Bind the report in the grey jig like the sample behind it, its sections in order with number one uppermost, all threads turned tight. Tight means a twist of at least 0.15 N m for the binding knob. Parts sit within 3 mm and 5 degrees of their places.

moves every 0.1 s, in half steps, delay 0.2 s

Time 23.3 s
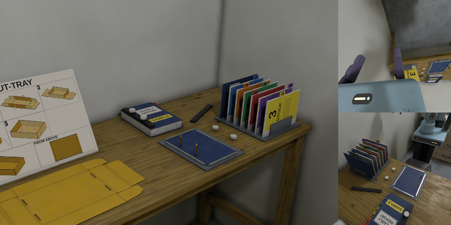C524 R683624539500600500424500435072e664523476

hold
R492500507500504500500
R480502516500510500490
R460502532500520500500
R437504552500530500489
R420504564500538500500
R413506571500544500490
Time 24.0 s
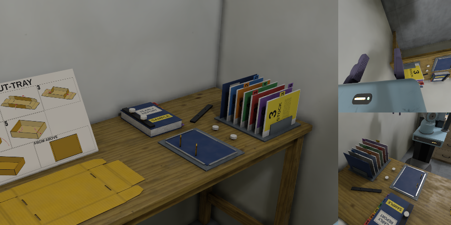C524 R677624544500600500417500444060e664524479

R410506574500546500500
R409506576500546500490
R407506576502546500500
R408504574502546500491
R408504574500546502500
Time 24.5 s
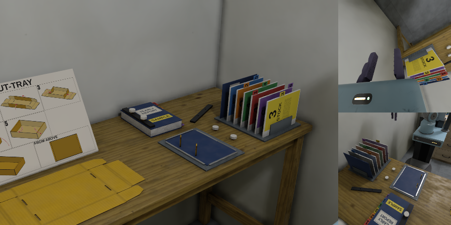C524 R653626564500600499402500482038e661527495

R410506574500546502490
R410506574500546500500
R410506574502546500497
R410508574502544500500
R410510572500544500500
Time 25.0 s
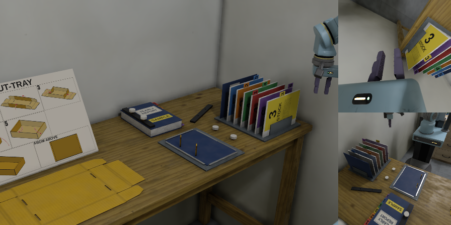C524 R630627582500600499402500521022e650535514

R410510572500546500500
R410512574502546502500
R419512568502540502500
R430510558500536500500
R447506544500526500500
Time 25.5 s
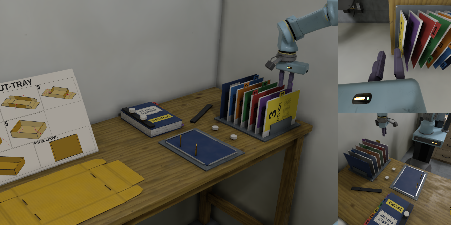C524 R605630602500600500420500560021e633550531

R465504529502516500500
R484502515502508500500
R495502505
hold
R500500500
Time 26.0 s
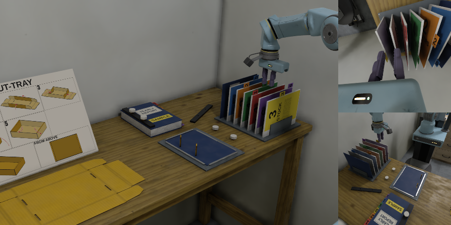C524 R592632613501600500435501576021e624563539

hold
B500495500
B500482500
B500468500
R505500503500502502500 B500462500
R502500500 B500467500
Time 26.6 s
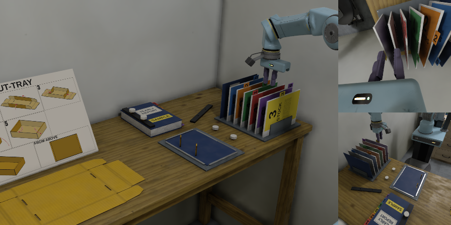C524 R595632616501600500434500575021e626563541

R497500497500500500500 B500482500
hold
hold
hold
R503500503
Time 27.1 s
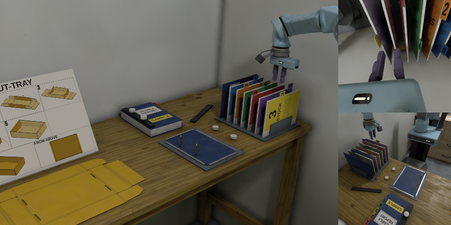C524 R604632623500600500435500576021e636563549

hold
hold
R502506502
R502514502
R503526505
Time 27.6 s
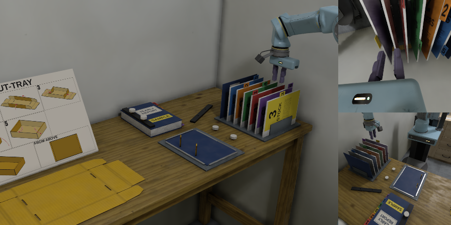C524 R604632623500600500435500576021e636563549

R505534505
R505542507
R505544507
R503542505
R504538501
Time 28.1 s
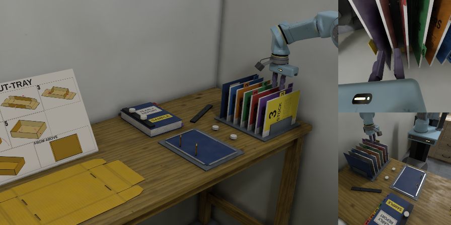C524 R605640625500600500435500576021e636566551

R504526499
R505516497500500500479
R503508497
hold
hold
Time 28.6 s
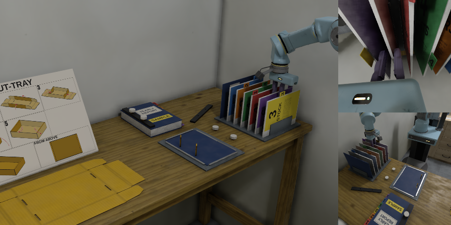C524 R606648625500600500435500576013e635568553

hold
R500490500
R500476500
R500456500
R497442497
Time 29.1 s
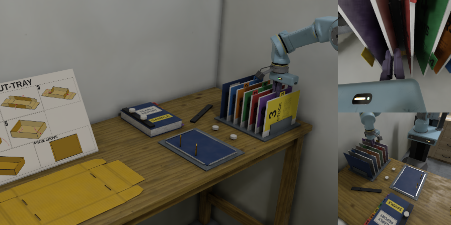C524 R606647624500600500435500576005e635568553

R487438487497500503500
R469442473492500510500
R440456448484500519500
R414468426478500526500
R400474414475498529500
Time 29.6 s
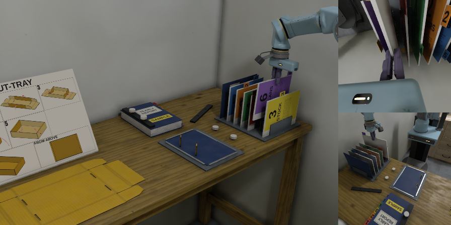C524 R602632620495600496435500576004e636563549

R402474415475500529500
R405476419474504527500
R412480425472506523500
R425492442470516514500
R436504457466526505500
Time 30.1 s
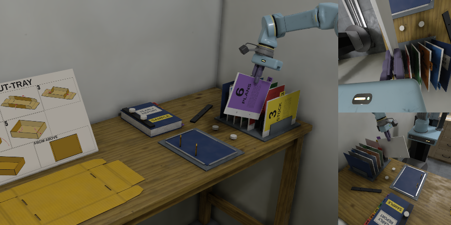C524 R578626600472593476436501577004e634559544

R450514475464534496500
R460520487461538489500
R465522492462540487500
R465524492462542485500
R463522490462540485500
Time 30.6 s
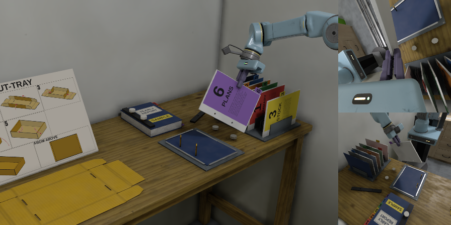C524 R561628589460580456461529587004e628565546

R463522492462540485500
R464522494462542485500
R463522492462542485500e483530511
R463522492460540485500e486530509
R462522494460540485500e484530507
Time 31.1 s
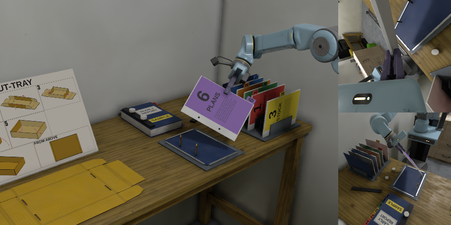C524 R551634587451569446502562578004e621575549

R462520494462542485500
R464522494464540486500
R472526496472532490500
R480532498479524491500
R490530498489512495500
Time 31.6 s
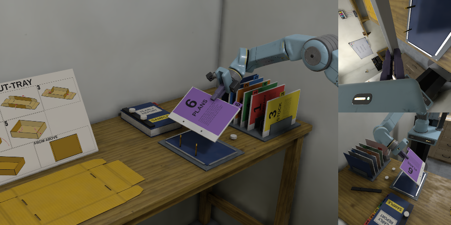C524 R541640585439557444536582545004e616582550

R496522499
hold
R500502500
hold
hold
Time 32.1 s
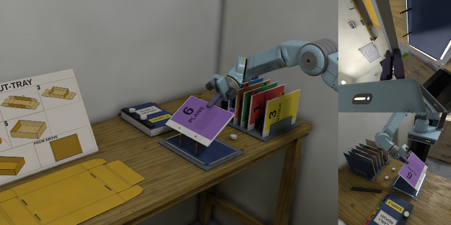C524 R539646585437555445541584536004e614586551

R500502500
R502506500
R502512500
R502514500498500500500
R502518500
R502518500
R502516500
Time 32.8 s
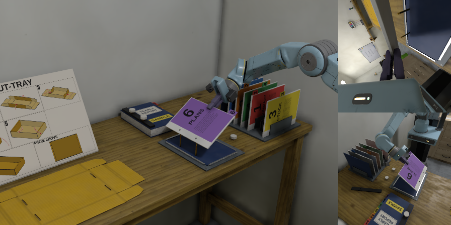C524 R539648585437555445542584536004e614587551

R503514503
R505514503
R505512503
R503508503
R503504503500502500500
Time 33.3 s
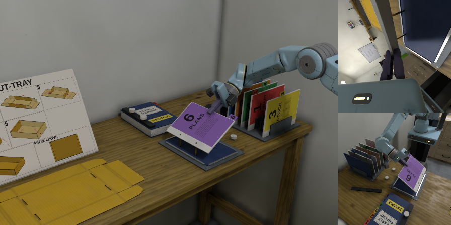C524 R540653586437555445542584535004e614589552

R502502502
hold
hold
R500502500500500500506
R500502500500500498512
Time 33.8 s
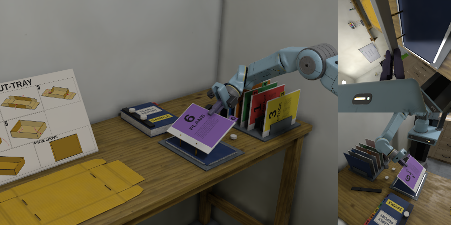C524 R540654586436554445541584535005e614590553

R500502500502500498500
R498500500502498498511
R502506502505498495500
R505514505508500492500
R507518506511500488500
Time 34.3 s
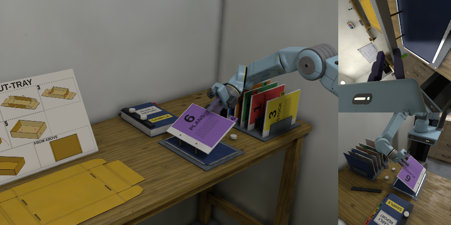C524 R541655586437555445542583536023e614590553

R508524508514500485504
R508528508514500483500
R509528506514500485500
R507528506513500487500
R507530506513500487504
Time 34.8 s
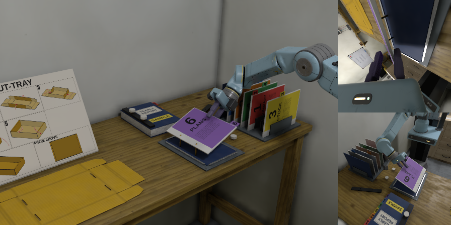C524 R543660588444568452551574544027e611590551

R505532505511500486500
R503532503509500488500
R503532503508500490500
R502532500508500490504
R502530500508500490500
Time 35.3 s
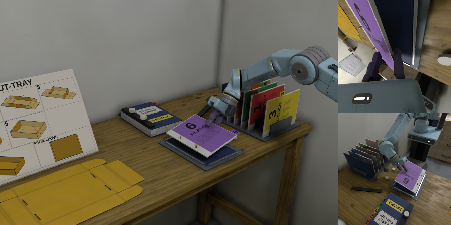C524 R544669589454580460560561552031e608591548

R502528502508500492500
R502524502508500493500
R503520503506500493503
R505516503505500495500
R508512508503500497500
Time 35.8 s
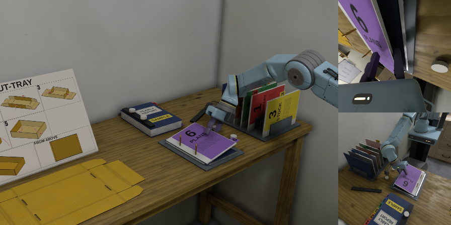C524 R545676590461586466565551556037e604594546

R512502511502500498500
R514494511503500497500
R512468511508500493500
R513446513513496489497
R517426524519484488500
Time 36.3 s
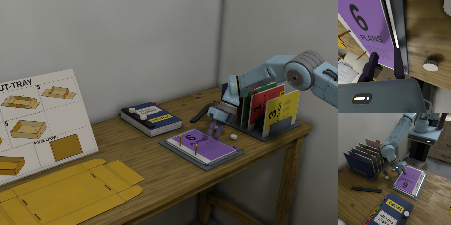C524 R548677592465588469567547558038e604595546

R518420539525470491495
R522420550530458496500
R525420555531452497496
R525418555531452497500
R524420557530450496496
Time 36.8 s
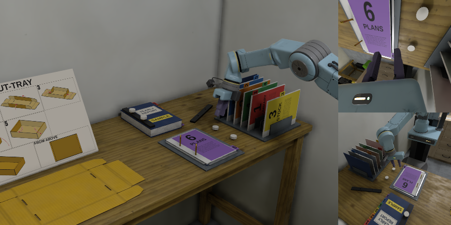C524 R553657602477596483551527581029e605586543

R526426559530450496500
R529436564531450499497
R532448567531450499500
R539458572531450497500
R543476575531452497500
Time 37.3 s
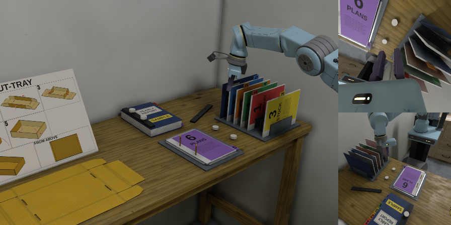C524 R560637618483598502507499600021e611584547

R550488581531452499500
R553500584529450498500
R553506585529450498500
R548506578529456498500
R541504566525464497500
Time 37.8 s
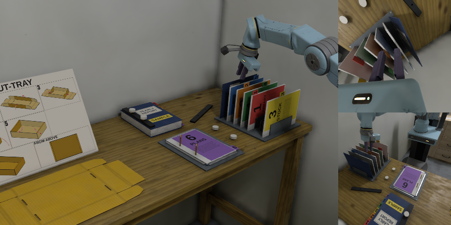C524 R572632637480596519466475591021e620586555

R529502545517474498500
R518502529510484500500
R508500512506492501500
hold
hold
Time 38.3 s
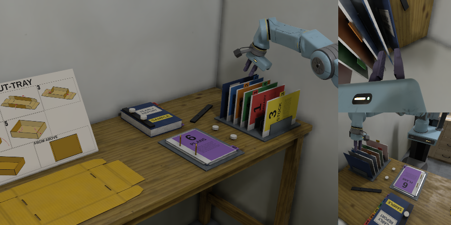C524 R582633653473591531440459569021e628592563

hold
hold
R500506498
R503514497
R506524493498500500500
R506532491
